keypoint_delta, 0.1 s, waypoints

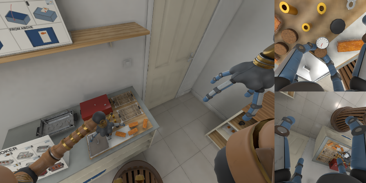R 435 378 301, 0 100 0, -99 0 -12, 195, tips 0 -110 179, 109 0 179, 0 109 179, -109 0 179. L -245 875 300, 0 100 0, 89 0 45, 195, tips 0 141 158, 29 0 183, 0 -140 161, -29 0 183. Base. Camera 906, 0 75 66, 100 0 0

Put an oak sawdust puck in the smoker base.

R499500500501500500501500500 L500471500499501500499500500t500500500i496499500m500500500r505501499 B500500500
